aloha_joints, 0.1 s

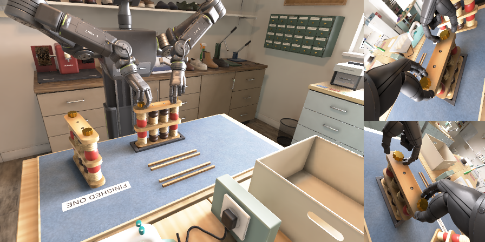R joints 127 37 -127 131 71 -48 73, 425 -72 211, -7 -4 -100, 88 47 -9, 36, tips 12 15 104, 20 63 105, 5 64 105, -9 33 55, -19 34 49. L joints 136 32 -138 131 73 -35 70, 423 75 208, -8 5 -100, -83 55 9, 36, tips 13 -15 104, 20 -64 105, 5 -64 105, -8 -33 55, -18 -33 50. Torso joints 798. Base. Camera 1161 -347 526, -75 48 -45, 51 86 5
[2.376, 0.556, -2.403, 2.284, 1.283, -0.613, 1.224, 0.45, 0.013, -0.015, 0.104, 0.020, -0.064, 0.105, 0.005, -0.064, 0.105, -0.008, -0.033, 0.055, -0.018, -0.033, 0.050, 2.221, 0.643, -2.208, 2.289, 1.238, -0.837, 1.281, 0.45, 0.012, 0.015, 0.104, 0.020, 0.063, 0.105, 0.005, 0.064, 0.105, -0.009, 0.033, 0.055, -0.019, 0.034, 0.049, 0.798, 0.000, 0.000, 0.000]

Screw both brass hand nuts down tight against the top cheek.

[2.250, 0.497, -2.207, 2.298, 1.230, -1.080, 1.861, 0.45, 0.012, -0.015, 0.104, 0.020, -0.064, 0.105, 0.005, -0.064, 0.106, -0.008, -0.033, 0.055, -0.018, -0.033, 0.050, 2.134, 0.756, -2.163, 2.177, 1.629, -0.647, 0.315, 0.45, 0.013, 0.015, 0.104, 0.020, 0.063, 0.105, 0.005, 0.064, 0.105, -0.009, 0.033, 0.055, -0.018, 0.034, 0.050, 0.798, 0.000, 0.000, 0.000]
